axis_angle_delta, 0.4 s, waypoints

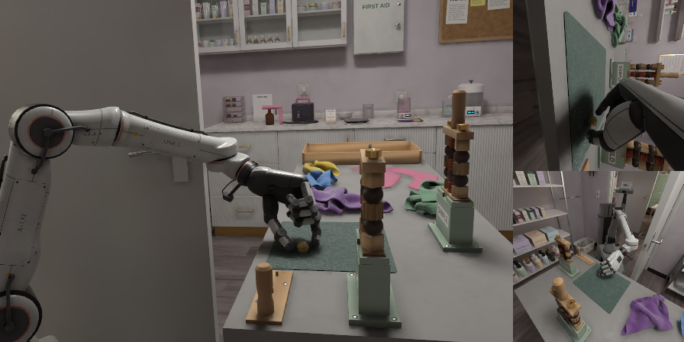R 615 -265 829, -32 -68 -66, 90 -43 1, 23, tips 21 36 177, 22 98 179, 9 61 105, -14 57 94, -31 56 85. Base. Camera -71 -904 1187, 65 74 -20, 74 -67 -5

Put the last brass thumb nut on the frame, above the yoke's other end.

position: 0.0 0.1 -0.2; rotation: -0.88 0.48 -0.01 3.4; gripper: 2.3; thumb: 0.0 0.0 0.0; index: 0.0 -0.1 0.0; middle: 0.0 0.0 0.0; ring: 0.0 0.0 0.0; little: 0.0 0.0 0.0
base: 0.0 0.0 0.0
